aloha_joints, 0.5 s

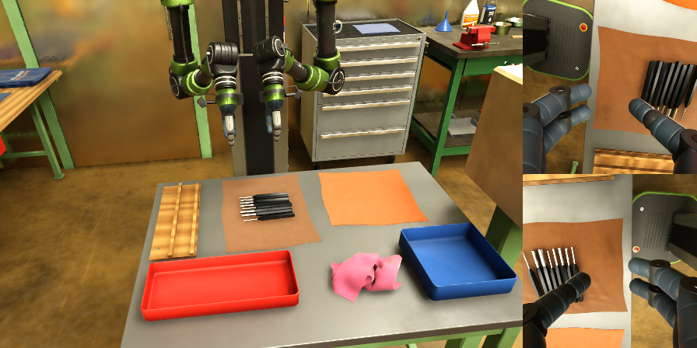R joints -35 -13 138 -16 -88 -159, 358 -64 1028, -1 0 -100, -99 -15 1, 37, tips 0 -27 145, 12 26 147, -12 26 147. L joints -41 -15 139 -30 -96 -141, 335 70 1028, 0 0 -100, 99 16 0, 36, tips 0 27 145, 12 -26 146, -12 -26 146. Torso joints 719. Base. Camera 1395 76 1560, -84 -4 -54, -3 100 -4
[-0.724, -0.255, 2.430, -0.524, -1.670, -2.454, 0.28, 0.000, 0.027, 0.145, 0.012, -0.026, 0.146, -0.012, -0.026, 0.146, -0.610, -0.227, 2.410, -0.282, -1.544, -2.770, 0.29, 0.000, -0.027, 0.145, 0.012, 0.026, 0.147, -0.012, 0.026, 0.147, 0.719, 0.000, 0.000, 0.000]

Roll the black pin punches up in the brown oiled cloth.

[-0.724, -0.258, 2.428, -0.524, -1.665, -2.451, 0.29, 0.000, 0.028, 0.146, 0.012, -0.026, 0.147, -0.012, -0.026, 0.147, -0.611, -0.231, 2.405, -0.282, -1.536, -2.767, 0.29, 0.000, -0.027, 0.145, 0.012, 0.025, 0.147, -0.012, 0.026, 0.147, 0.667, 0.000, 0.000, 0.000]
